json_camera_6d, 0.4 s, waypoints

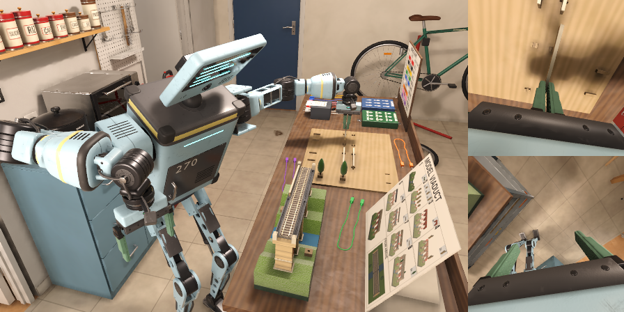R -205 210 829, 5 87 48, -74 35 -57, 110. L 553 -146 1685, 5 88 48, -95 -11 29, 5. Base. Camera 788, -5 -88 -48
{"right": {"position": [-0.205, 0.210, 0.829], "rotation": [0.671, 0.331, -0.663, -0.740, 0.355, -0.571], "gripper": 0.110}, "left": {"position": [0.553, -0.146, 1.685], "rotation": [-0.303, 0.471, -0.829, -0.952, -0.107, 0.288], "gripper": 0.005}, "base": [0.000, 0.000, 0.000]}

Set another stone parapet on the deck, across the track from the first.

{"right": {"position": [-0.206, 0.210, 0.829], "rotation": [0.671, 0.331, -0.663, -0.740, 0.355, -0.571], "gripper": 0.110}, "left": {"position": [0.501, -0.122, 1.531], "rotation": [-0.310, 0.473, -0.824, -0.950, -0.115, 0.291], "gripper": 0.000}, "base": [0.000, 0.000, 0.000]}
